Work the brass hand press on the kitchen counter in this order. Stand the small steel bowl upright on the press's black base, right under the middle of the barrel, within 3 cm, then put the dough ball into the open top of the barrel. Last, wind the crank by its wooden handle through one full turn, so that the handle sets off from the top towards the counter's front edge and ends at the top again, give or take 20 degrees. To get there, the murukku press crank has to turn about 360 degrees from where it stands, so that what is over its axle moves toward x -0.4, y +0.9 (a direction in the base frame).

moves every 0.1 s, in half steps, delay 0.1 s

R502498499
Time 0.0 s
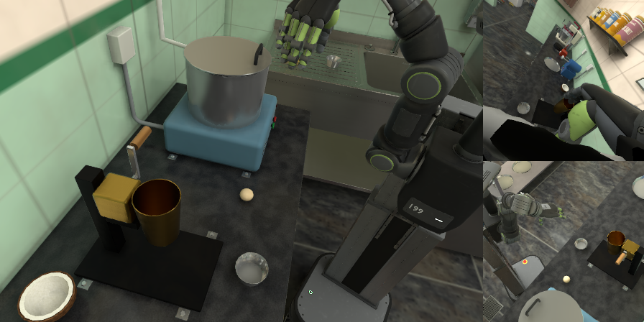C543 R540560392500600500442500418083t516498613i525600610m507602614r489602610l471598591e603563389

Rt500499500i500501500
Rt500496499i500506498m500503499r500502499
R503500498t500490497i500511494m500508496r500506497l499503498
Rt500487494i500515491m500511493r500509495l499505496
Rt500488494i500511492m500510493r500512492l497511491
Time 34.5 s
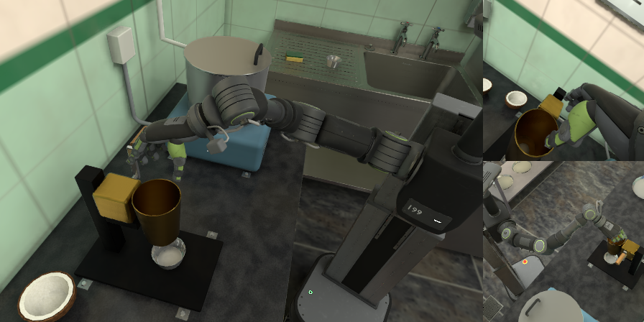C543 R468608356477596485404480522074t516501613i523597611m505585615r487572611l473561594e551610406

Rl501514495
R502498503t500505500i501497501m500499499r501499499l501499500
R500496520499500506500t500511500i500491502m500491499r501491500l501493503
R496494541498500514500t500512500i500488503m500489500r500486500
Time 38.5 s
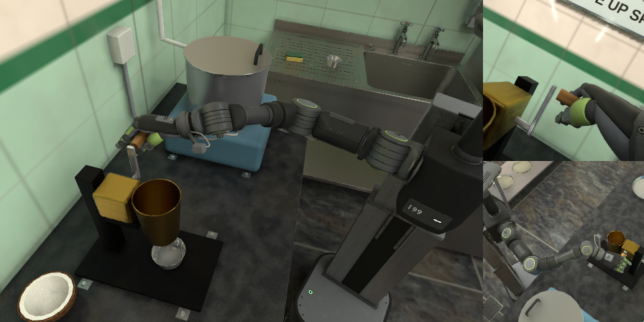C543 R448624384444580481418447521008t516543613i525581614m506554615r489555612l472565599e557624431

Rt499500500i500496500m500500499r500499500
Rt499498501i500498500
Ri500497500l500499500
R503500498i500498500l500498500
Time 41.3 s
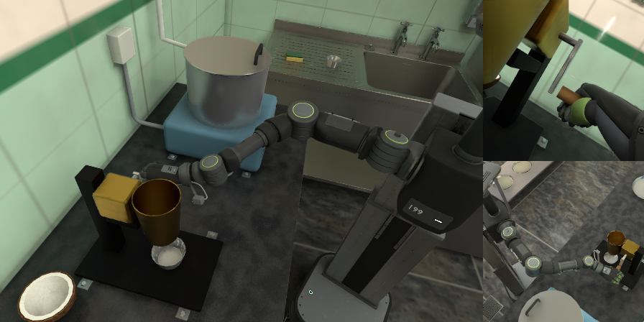C543 R445665385442580484419445519000t517553609i524560612m506551614r489551610l472558599e557627430

R446448508
R455436506
R465428504
R476426501t506529481i499490497m500491495r500501500
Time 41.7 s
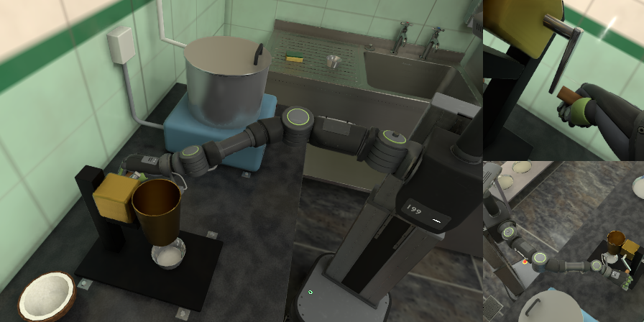C543 R431657389442579483419444519000t517553609i524560612m506551614r489550610l472558599e552625419

R484428499t506530480i499489496m499490495
R493428498t508534475i498485495m500489494r500499500
R504426495t508533476l500499500
R515426494t507532476
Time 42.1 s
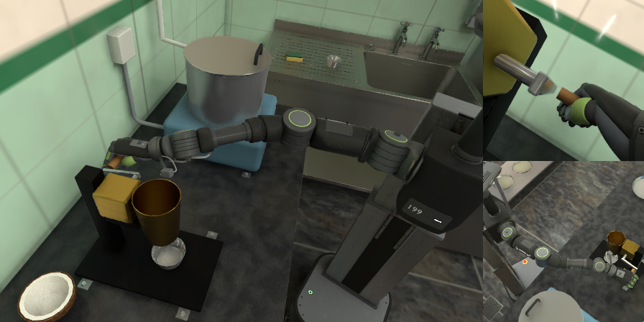C543 R428646389442580482419445520000t517555609i525561612m506552614r489551610l472558599e551622415

R526428491i498484494r500501500
R536430488r500502501
R549424486
R561432485
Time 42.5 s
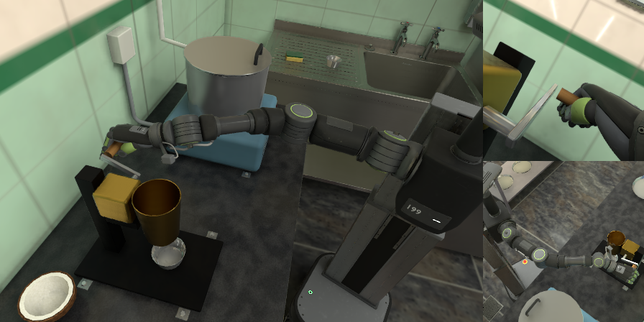C543 R431634388442580482418446521000t517555609i525561612m505551614r489551610l472557599e552620419

R568444481i498483494r500501500
R567460483t507531477
R561472485
R549482486r500498499
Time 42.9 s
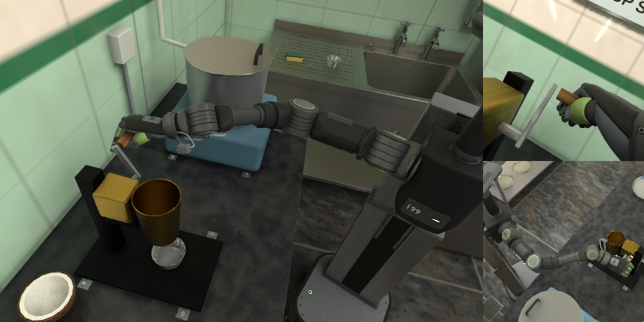C543 R442625386443580481418447521000t517556608i527561612m505551614r489552610l472557599e556622429

R539488488i496482493m499488493r500497499
R528490491
hold
Rt507531476i493488495
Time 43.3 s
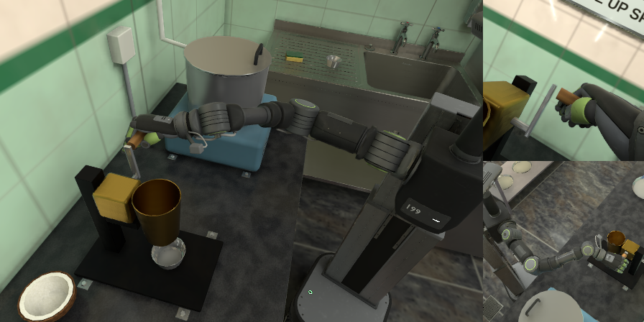C543 R447624385443580481418447521000t518556608i530557611m506551614r489550610l472557599e557624431

hold
hold
R511496494t503517490i497493497m499494497
R514492495t500499500i501498499m500499500
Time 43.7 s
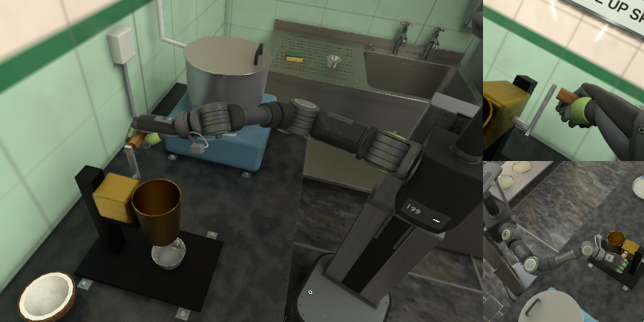C543 R447624385444580481418447521000t518557608i528558612m506551613r489549609l472557599e557624431

R515490496i501499500m500501500r500501500l500501500
R513488498t500498500i501500500m501502500r500502500l500502500
R512486499t499498500m500503500r500503500l500503500
R513484500t499497500i500501500r500504500l500505501
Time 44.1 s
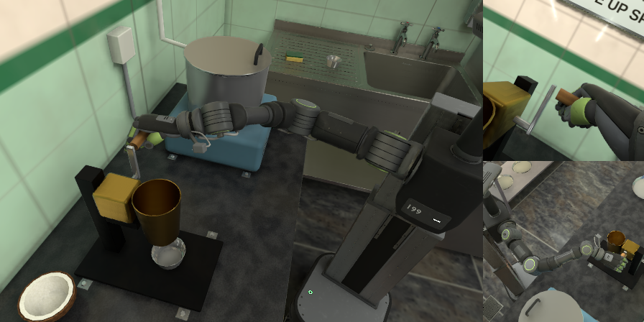C543 R448623384444581481417448521000t519555608i530560612m506552614r489550609l472556599e557624432

R514482499t498484503i499508502m500510501r500510501l500511501
R514482499t497470505i496514502m501517501r500518502l499515501
R513484500t497460503i495518501m501520501r500520502l499516500
R511490504t499469502i493522499m500518500r500521501l500516498
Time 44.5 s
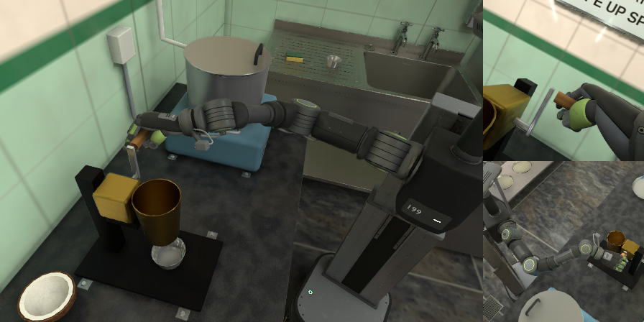C543 R450621384444580480418447521005t517543611i529568613m506560614r489560610l472565600e558624432

R512484506t500478501i497517499m500517501r500516501l500517497
R520470507t500484501i499513498m500520500r500517500l500517495
R537448512t500484501i501511498m500521500r500520500l499516494
R549432516i501512497m500519499r500519498
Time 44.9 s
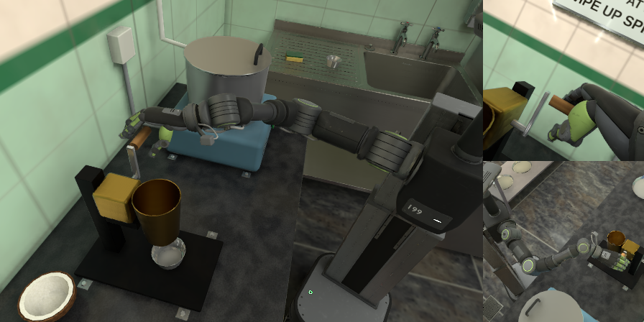C543 R452618385444580481418447521060t516510614i524589613m507583615r489583612l472583597e558625433

R556424518
R553426518l499506497
R542440513
R532456509l499505497
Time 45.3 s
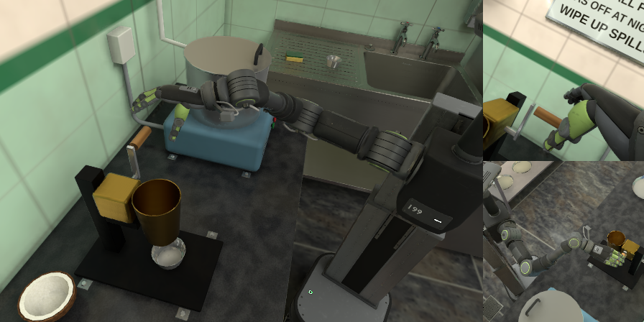C543 R463602389443580480418447521083t516498614i525600610m507602614r489601610l471593593e560625435

R517476502
R507490500
hold
hold
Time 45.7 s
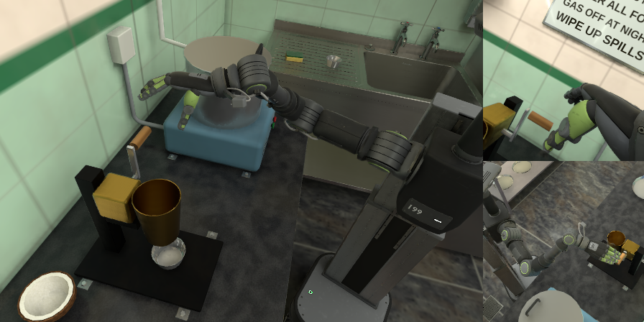C543 R466598390444580481418447521083t516498614i525600610m507602614r489601610l471595592e559625435

hold
hold
R502498496
hold
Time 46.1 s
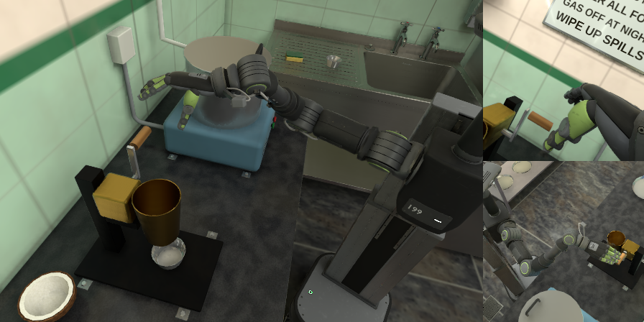C543 R466598390444580481418447521083t516498614i525600610m507602614r489601610l471595592e559625435

hold
R502500499
hold
hold
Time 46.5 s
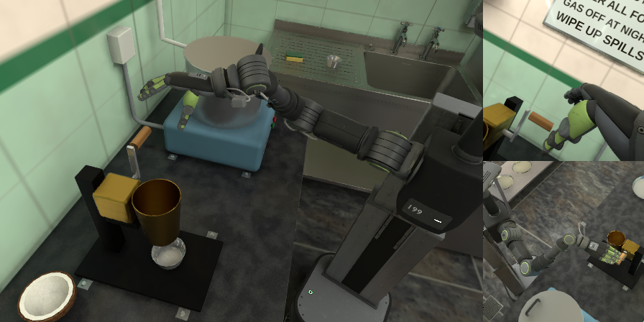C543 R466598390444580481418447521083t516498614i525600610m507602614r489601610l471595592e559624435

hold
hold
hold
Rl500502499
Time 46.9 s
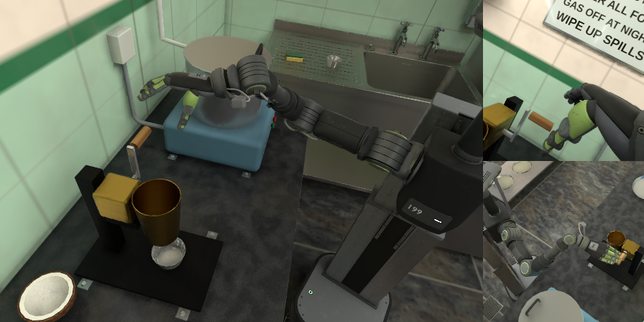C543 R466598390444580481418447521083t516498614i525600610m507602614r489601610l471596592e559624435

hold
hold
hold
hold
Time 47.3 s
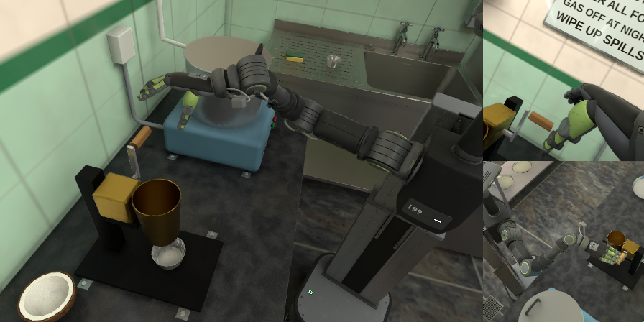C543 R466598390444580481418447521083t516498614i525600610m507602614r489601610l471597591e559624435

hold
hold
hold
hold
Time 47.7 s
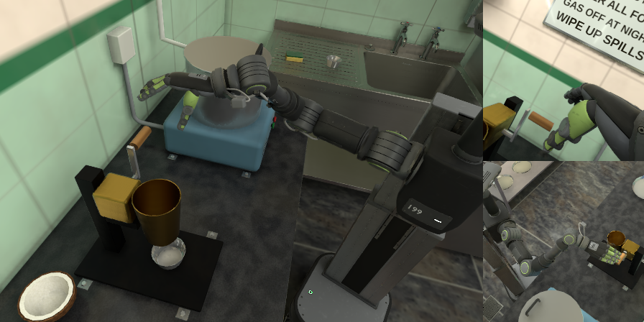C543 R466598390444580480418447521083t516498614i525600610m507602614r489601610l471598591e559624435

done
